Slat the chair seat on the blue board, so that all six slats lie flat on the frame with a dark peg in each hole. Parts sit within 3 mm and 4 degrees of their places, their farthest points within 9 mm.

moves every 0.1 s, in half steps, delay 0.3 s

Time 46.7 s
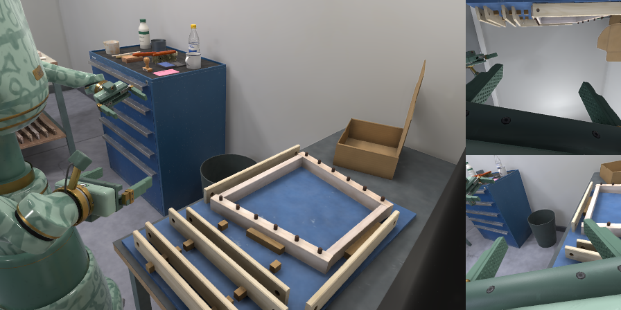C530 R446598400533521592594497467110e364555339 L421602511575513435566472570110e322562518

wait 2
L504502499504500499500
L511506495508502498500
L519510493514504498500
L525516491520504499500e517502508
L530518490526506495500e520502511
L537520492531506494500e526504512
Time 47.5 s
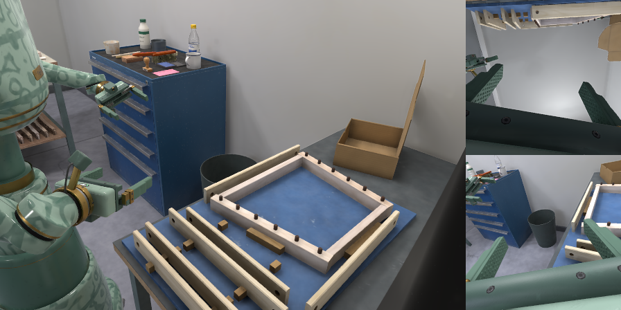C530 R446598400533521592594497467110e364555339 L423604510574516435566467567110e323563518

L545522492539508492500e530506511
L552522492546510488500e536506511
L557520497552510486500e539504513
L565516501557510483500e543502515
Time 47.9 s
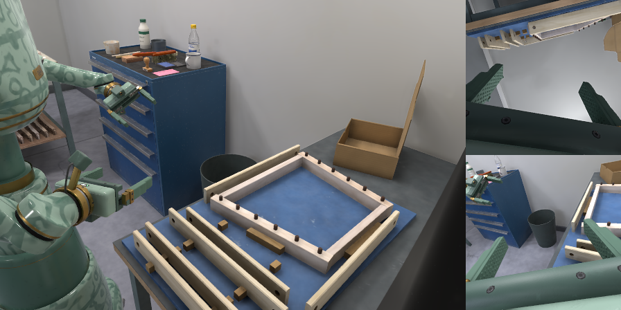C530 R446598400533521592594497467110e364555339 L432608508572528436567449554110e329564520

L572510506564512477500e548500516
L580502512571516471500e552500517
L587490516576516467500e555498519
L594474518581516462500e557494518
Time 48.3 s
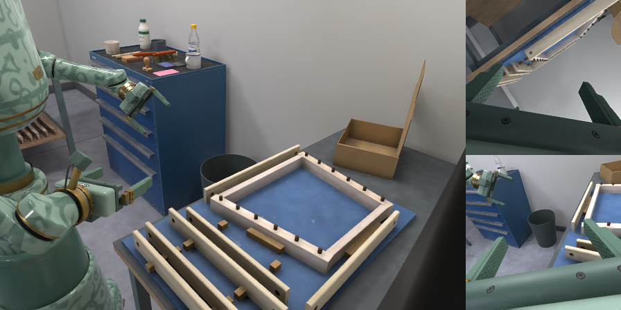C530 R446598400533521592594497467110e364555339 L446612508572544446561423519110e339565523

L598454519588520456500e559490519
L602434516592522451500e561486519
L604414511595522444500e561484521
L602394502596524439500e561480521
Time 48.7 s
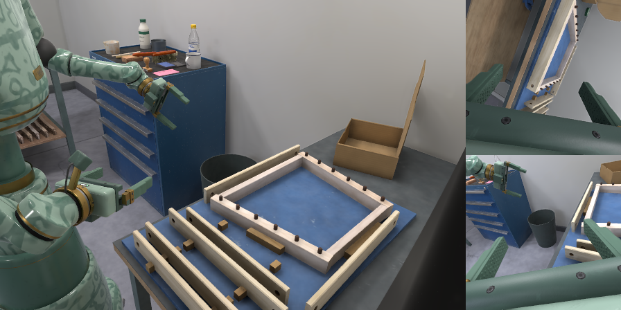C530 R446598400533521592594497467110e364555339 L467607512580549465534415460110e352563527

L593376485598528434500e561476519
L581362468601530430500e561472519
L565356450602530425500e560468521
L545356430601532421500
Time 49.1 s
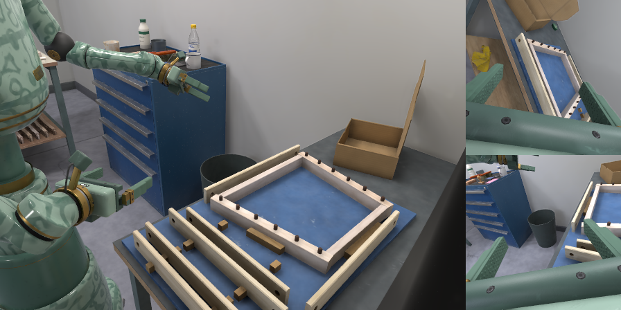C530 R446598400533521592594497467110e364555339 L489584511593528478490462408110e366559532

L524364411601536421500
L502380400601536419500
L482404393598540418500e548456518
L463432392597542420500
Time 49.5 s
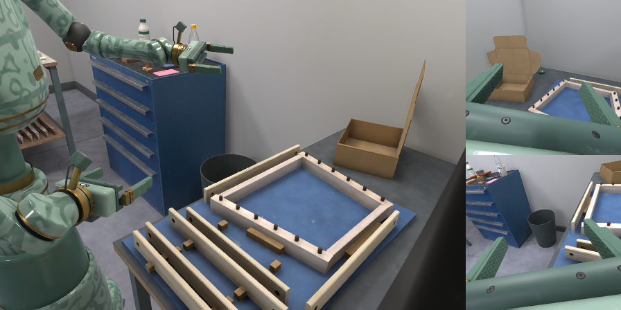C530 R447598400533521592594497467110e364555339 L499556499594497467470539413110e376553536

L450464397593544423500
L441492412590548426500e540448518
L438518432587550431500e538448517
L438540454584550436500e533448516
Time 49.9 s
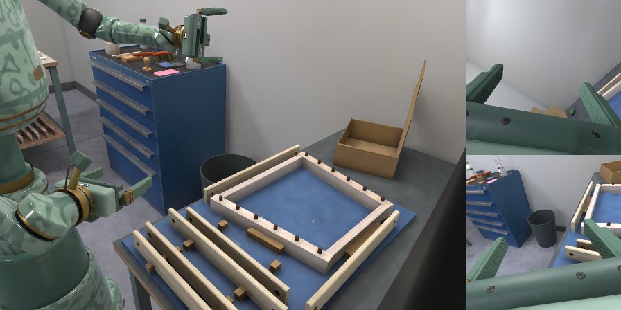C530 R446598400533521592594497467110e364555339 L493537473567485427504598483110e390540541

L442556478582550441500e529448515
L449568503577550448500e526450514
L457572526573548456500e524450514
L467570546571546463500e520452513
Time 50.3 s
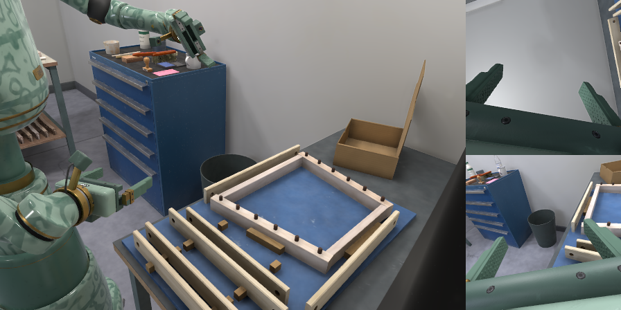C530 R447598400533521592594497467110e364555339 L480545462533516407555577533110e397529545

L475564561566542468500e517454510
L482556571561538473500e517458508
L488546578556534479500e513460509
L492536579552530484500e510464508
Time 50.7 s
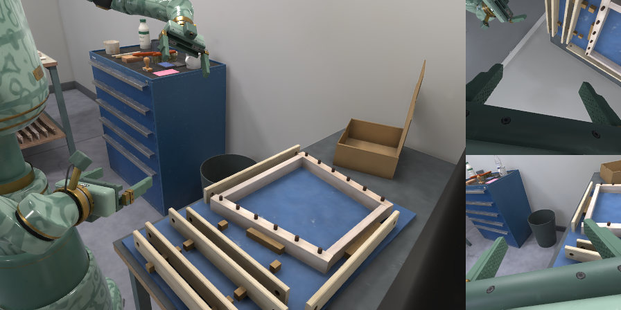C530 R447598400533521592594497467110e364555339 L472561471513557419585535538110e401519548

L497526575546526488500e509468504
L498520569541522491500e505470505
L500514562533518493500e507478502
L501508551528512495500e503482503
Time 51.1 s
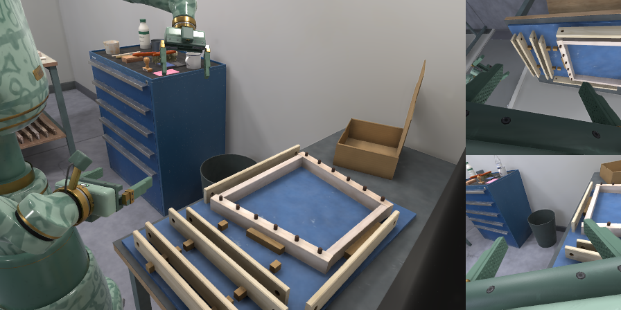C530 R446598400533521592594497467110e364555339 L470569488506583445596509525110e403511550

L501504541522508496500e501486504
L499502529514506498500
L500500515508504500500
hold
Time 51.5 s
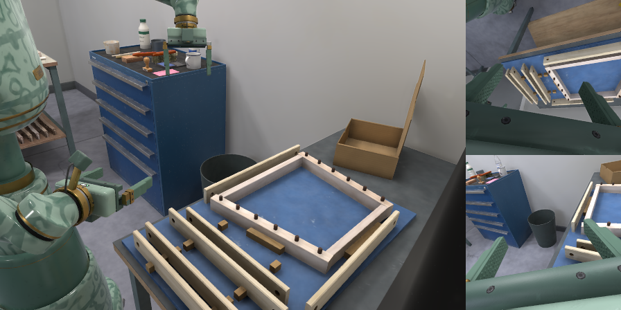C530 R446598400533521592594497467110e364555339 L470572500506593463599500516110e403507551

hold
hold
R505494503496498501460 L498500501500500500460
R512490505492496500460 L498500501500500500460
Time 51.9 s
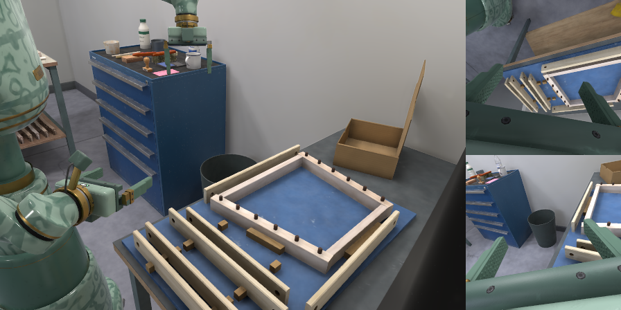C530 R446598400533521592594497467110e364555339 L470572502505594467599500514110e404506551

R521482509486492502460 L500500500498500501460
R530476513480490503460 L499500498498500501488
R540468516474486503460 L499498498500500500500
R544464517470484504500 L500498500
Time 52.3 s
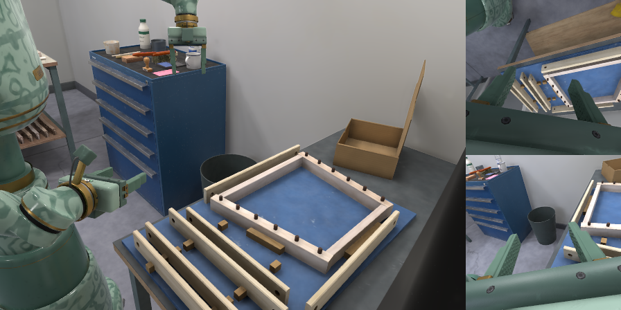C530 R449596401529527592596496471064e367554336 L470572502505594466599500514068e403506551

R546462517468484504500
R546462517470484504500
R545462515470484504500
R545462515468484504500
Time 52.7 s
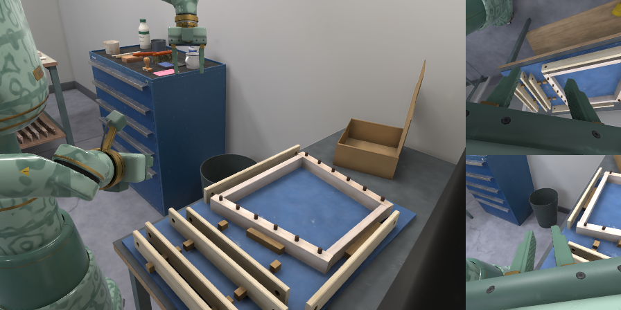C530 R459588405518547586598493483024e383547330 L470572502505594466599500514064e404506551

R547462514468486504500
R547462514470486504500
R547460512470484504500
R545460513470484504500
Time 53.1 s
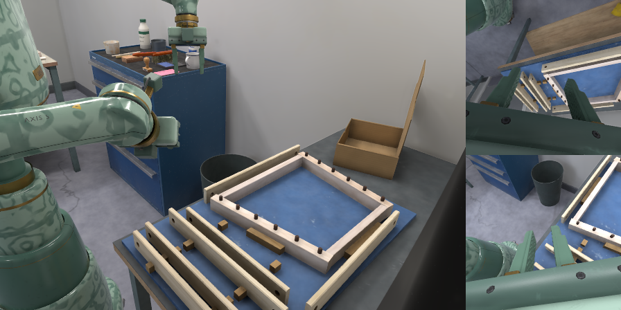C530 R469580409506567574600494497024e403540330 L470572502505594466599500514064e404506551

R543462513472486503500
R536466511476488502500
R525474508484490500500
R516484504490494501500
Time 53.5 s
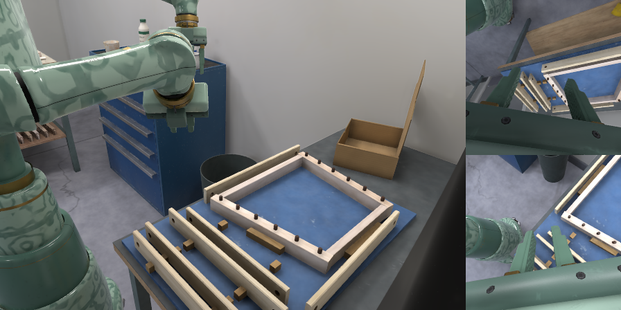C530 R478573411497580560600498508024e418533336 L470572502505594466599500514064e404506551

hold
hold
hold
hold
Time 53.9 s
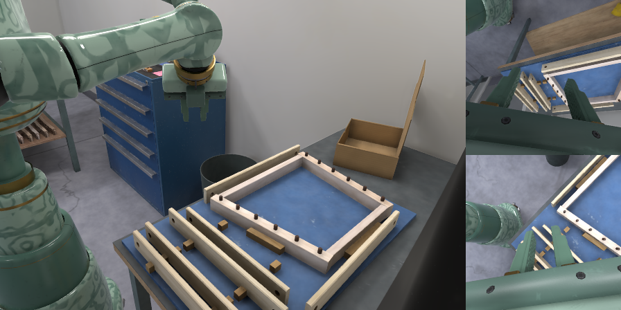C530 R483569413493587550599500514024e429527342 L470572502505594466599500514064e404506551

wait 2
B501501498
B503504494
B506507489
B508510484
B510513480
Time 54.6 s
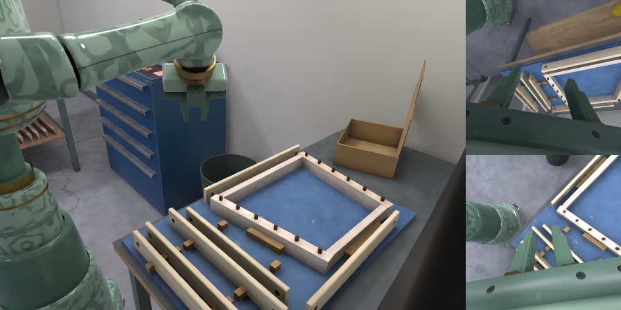C530 R483569412493586550599500514024e428527342 L471572502505594466599500514064e405506551

B512515477
B515517473
B517519469
B519522465
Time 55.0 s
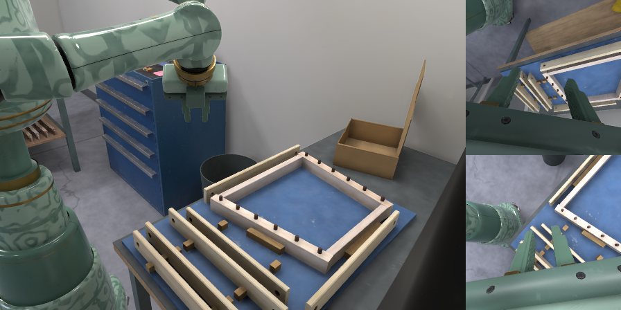C530 R484569411496586550600500508024e425527344 L477572501503594466600500508064e414506554

B520524461
B522526458
B523527456
L500500500 B525528454
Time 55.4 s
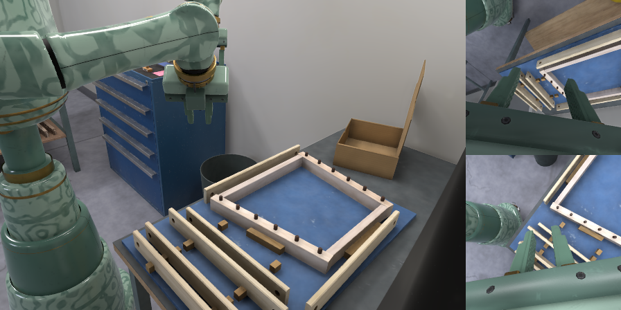C530 R487569408501586550600500498024e421527348 L488572498499594466600500498064e433506558

B526530452
B527531450
B528532449
B528532448
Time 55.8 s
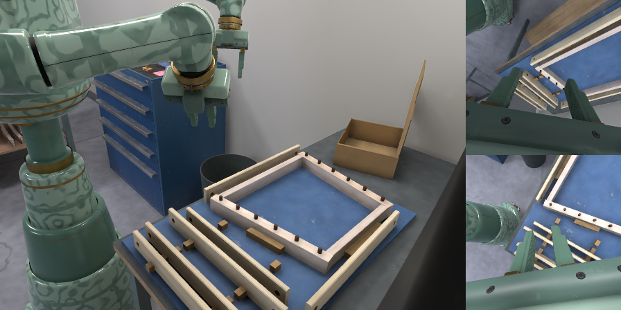C530 R488568405507586550599500486024e417527352 L501572494495594466599500486064e450506559

B529532447
B529533446
B529533447
B528532448
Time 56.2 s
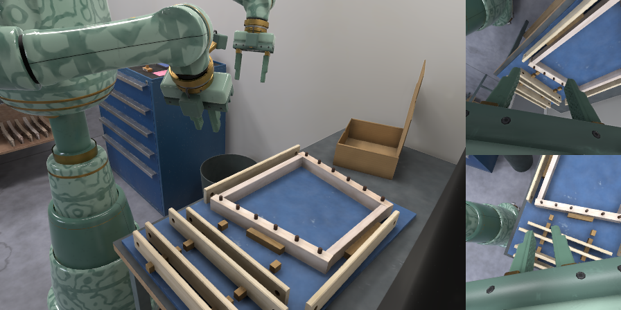C530 R491569400515586548596500471024e412527359 L517572486490594467596500471064e478506559

B528532448
B527531449
B526530451
B525529453
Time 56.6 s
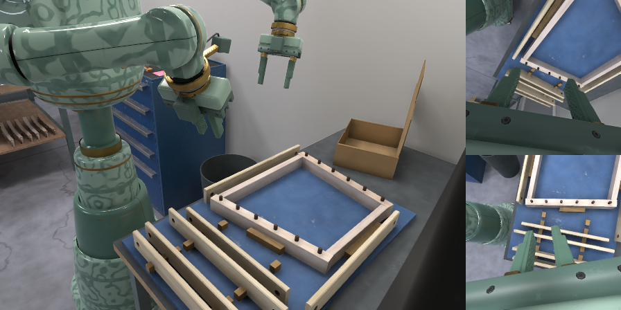C530 R493569394523586545589500454024e407527369 L534572474484594470589500454064e512506551

B524528455
B523526458
B521524462
B519522465
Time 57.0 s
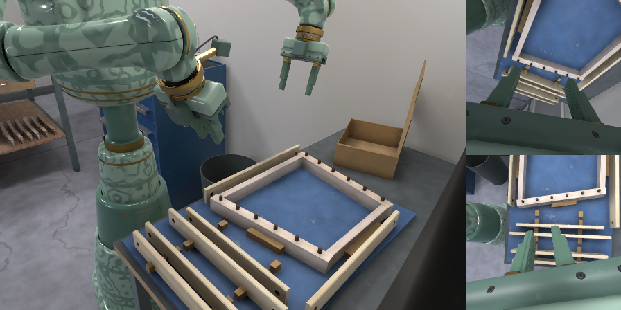C530 R493569389529586541582500442024e405527375 L545572462480594472582500442064e530506544

B517520468
B515518471
R498498501 B513516475
B511513479
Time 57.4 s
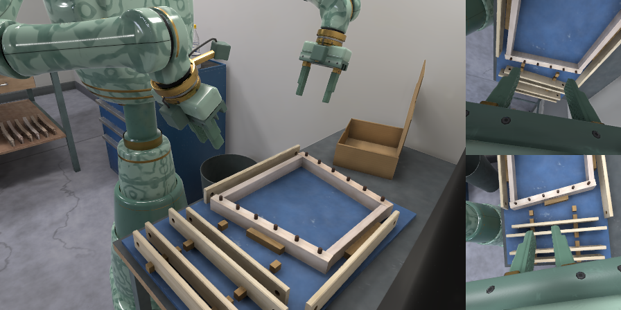C530 R493569384534586537573500432024e404527383 L555572450477594475573500432064e552506532

B508510484
B506508488
B504505492
hold
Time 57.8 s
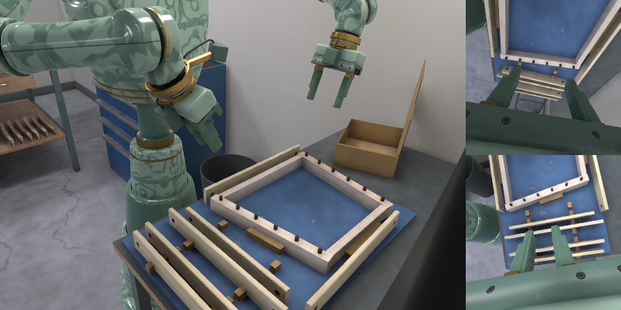C530 R493568382537586534568500427024e404527386 L559572443475594477568500427064e561506525

hold
hold
hold
hold
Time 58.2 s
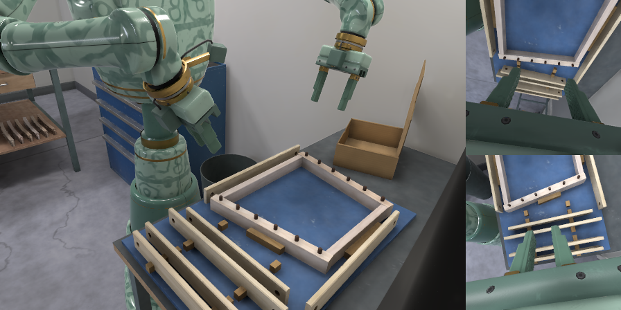C530 R493568381537586534567500425024e404527387 L560572441474594477567500426064e563506524

hold
hold
R498498501 L498498501
Re499504498 Le502504501
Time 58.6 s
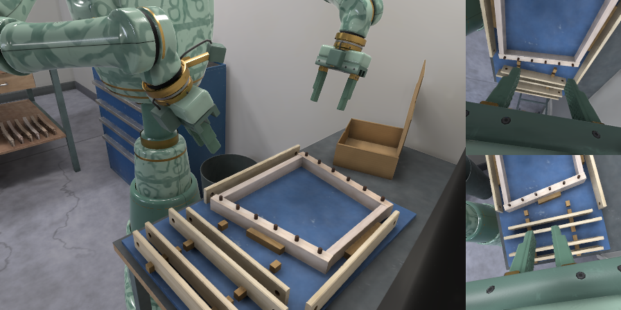C530 R493568381537586534567500425024e404527387 L560572441475594477567500426064e563506524

hold
Re501510496 Le502506501
Re501512496 L500496500e504508501
Re500512494 Le505512503
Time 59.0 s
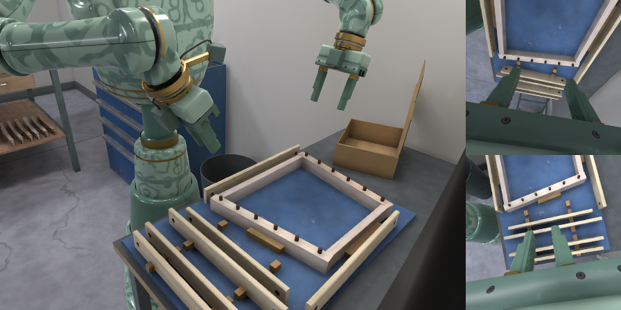C530 R492568381537586534567500425024e404527387 L559572441475594477567500426064e564507524

R500496500e500512494 Le505510503
Re500514494 Le505512503
Re500516494 Le505512503
Re500518494 Le505514503
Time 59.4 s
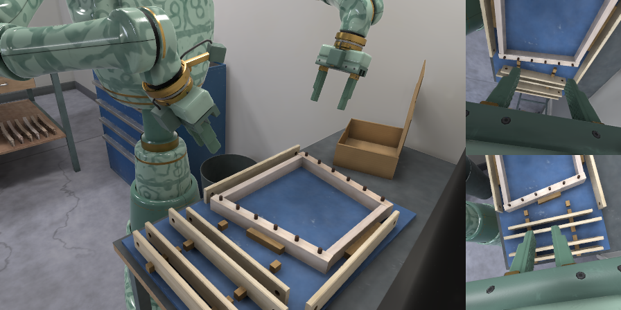C530 R492568381537586534567500425024e404529386 L560571441475594477567500426064e564509524

Re502518491 Le505516503
Re502520491 Le507516502
R501498502e502522491 Le507516502
Re504522491 Le507518502
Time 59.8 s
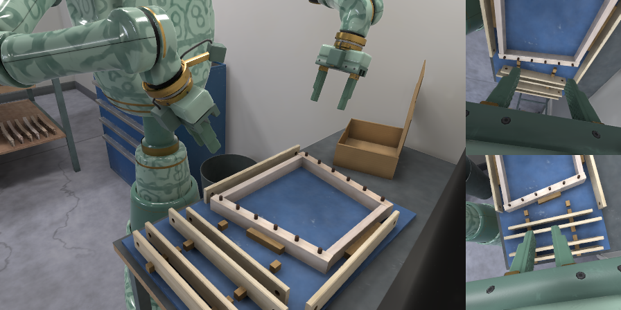C530 R492568381537586533567500425024e404533384 L560572441475594477567500426064e565511525

Re503522489 Le507520502
Re503522489 Le506522500
Re504524491 Le506520500
R500498500e506522490 L500496500e506518500
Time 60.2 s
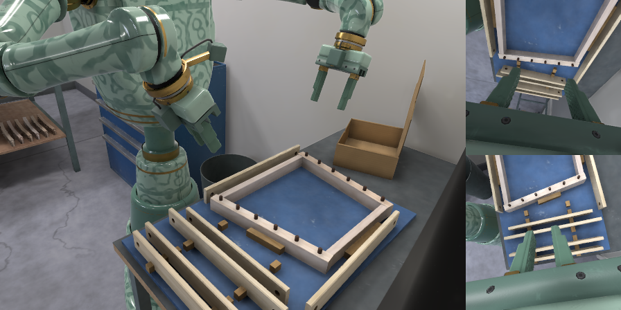C530 R493568381538586533567500425024e404539382 L560572441475594477567500426064e567516525

Re506522490 Le506520500
Re506522490 Le506520500
Re506522490 Le506520498
Re506522490 Le506520498
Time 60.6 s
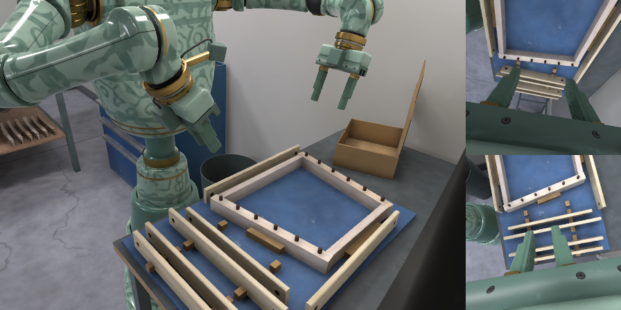C530 R492568381537587533567500425024e405544380 L560571441475594477567500426064e568521526

Re508522490 Le506520498
Re508522490 Le506520498
R500498500e508520490 Le506520498
Re508520490 Le506520498
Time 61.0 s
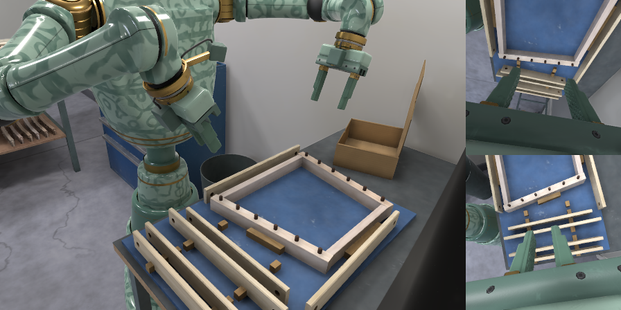C530 R492568381537586533567500425024e407549377 L559571441475594477567500426064e570525525

Re508522490 Le506520498
Re510522489 Le505520497
Re510520489 Le505520497
Re510520489 Le505520497
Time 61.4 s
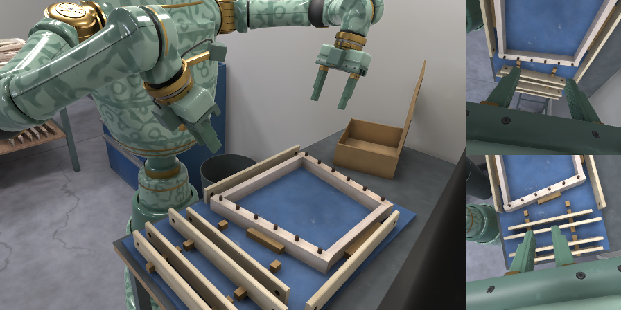C530 R492568381537587533567500425024e408552376 L560571441475594477567500426064e571529525

Re510520489 Le505522497
Re511520489 Le505522495
Re511522489 Le505520495
Re513522488 Le505522495
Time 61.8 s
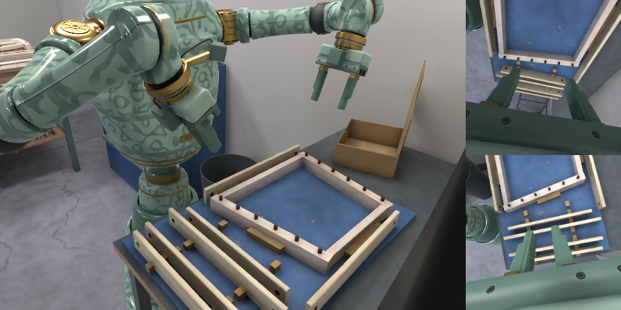C530 R492568381537587533567500425024e411558373 L559571441475594477567500426064e572535524

Re513522488 Le507522494
Re513520488 L500500500e507522494
Re512518491 Le505520495
R500500500e511514493 Le505516495
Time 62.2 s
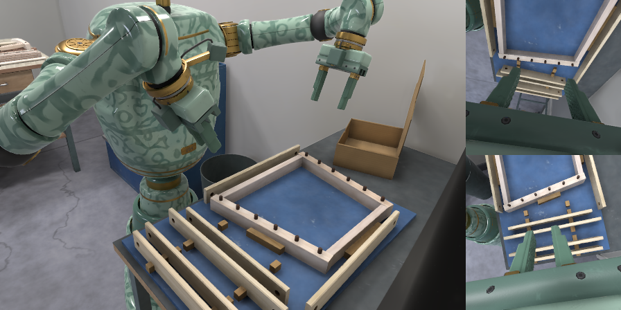C530 R492568381537587533567500425024e413563370 L560571441475594477567500426064e574539523

Re509512494 L499500502e503514495
Re507512494 Le503514495
Re507512494 Le503512495
Re507510494 Le503508495
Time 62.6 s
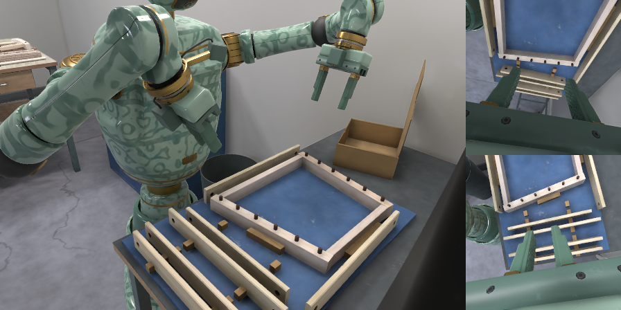C530 R492568381537587533567500426024e415565369 L560571441475594477567500426064e574542522

hold
Re503506497 Le501506498
L498502501
R500504500
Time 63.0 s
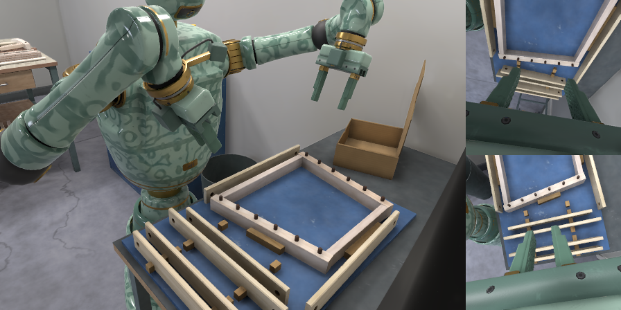C530 R493568381537587533567500426024e417568367 L560571441475594477567500426064e575545521

hold
R499500502
hold
hold
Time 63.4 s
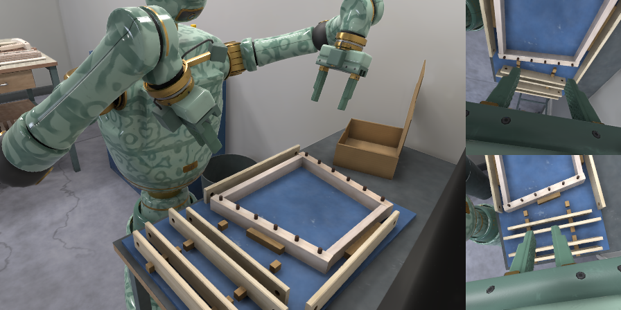C530 R493568381537587534567500426024e417568367 L560572441475594477567500426064e575546521

hold
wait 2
Re489486499
Re479472499
Re473470501
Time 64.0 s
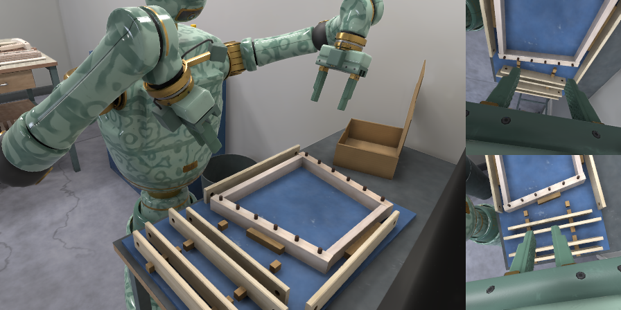C530 R492568381537587533567500426024e417569367 L560572441475594477567500426064e575546521

Re476472502
hold
hold
R500500500
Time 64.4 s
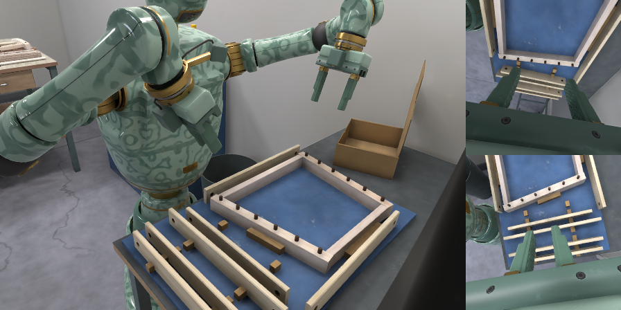C530 R493569381537587533567500426024e414564367 L560572441475594477567500426064e575546521

hold
hold
R501506510
R504514524
R509524541
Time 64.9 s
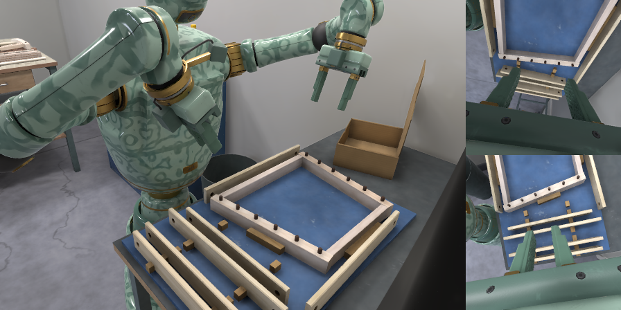C530 R493568381537587533567500426024e412562367 L560572441475594477567500426064e575546521

R514534560
R518544576
R520550584500500500500
R521552587
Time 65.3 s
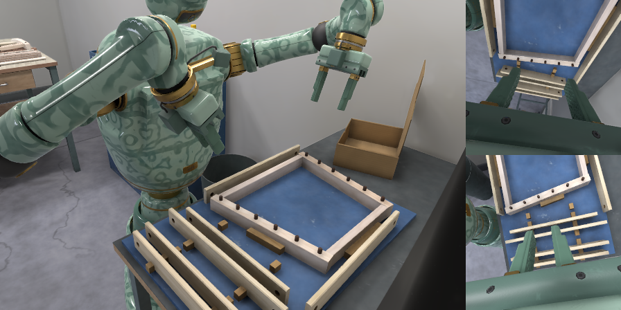C530 R495574390537587533567500426024e414566367 L560572441475594477567500426064e575546521

R521552587498500501500
R521554587
R519554588501500502500
R519552588
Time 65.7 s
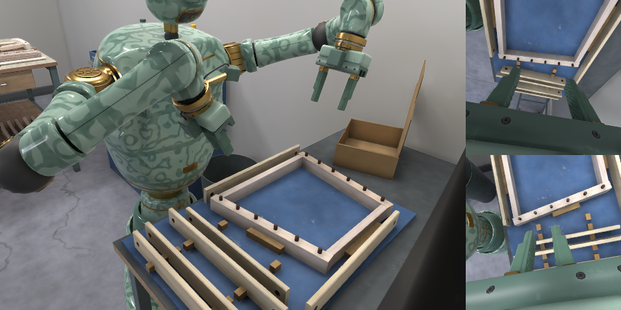C530 R500586408537587532567499425024e421573367 L560572441475594477567500426064e575546521

R521552587500500500500
R521552587
R521552587498500501500
R519554588
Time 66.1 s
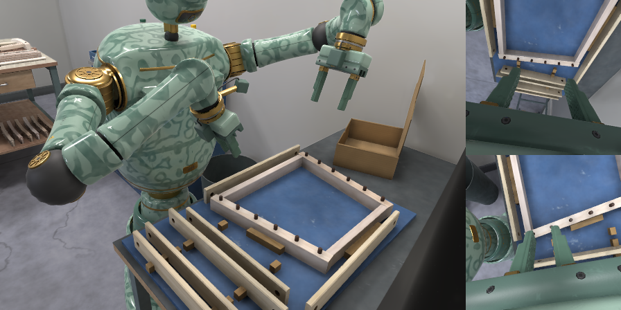C530 R504598428536588532567500425024e433580369 L560572441475594477567500426064e575546521

R521552587
R521552587
R521552586
R518548576498500501500
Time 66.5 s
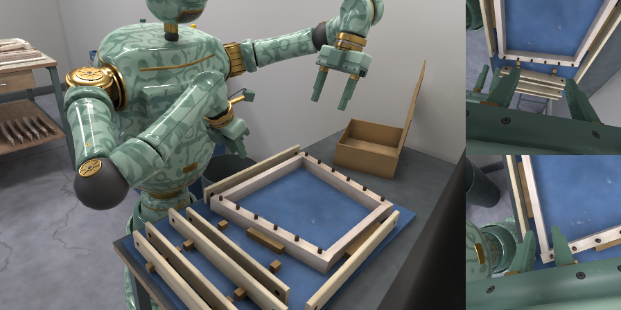C530 R508608445536588532567500425024e445585374 L560572441475594477567500426064e575546521

R515540564
R510528547
R505516528
R503508512
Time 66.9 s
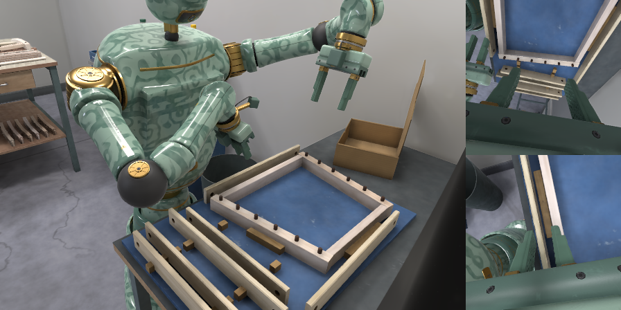C530 R513619463535588531567500425024e460591383 L560572441475594477567500426064e575546521

hold
hold
hold
R498506501
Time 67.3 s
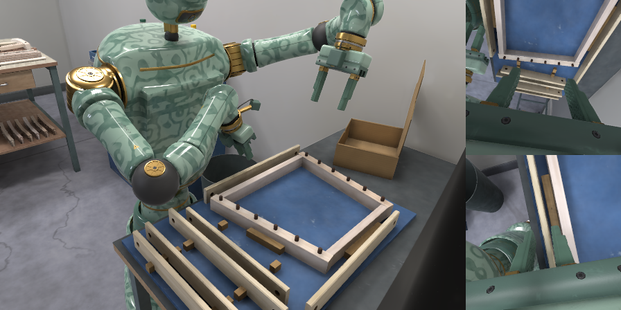C530 R514623468535588531566500425024e465594388 L560572441475594477567500426064e575546521

R499516502e495516503
R501530502e491526506
R502540501
R501548504
R501548504
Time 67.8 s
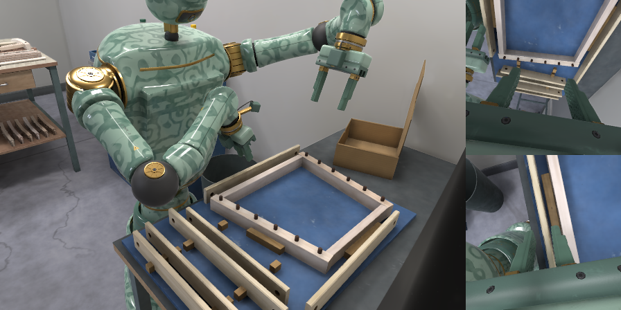C530 R514624468535588531567500425024e464595388 L560572441475594477567500426064e575546521

R501538502
R501528502
R501518502500500500500
R498510501
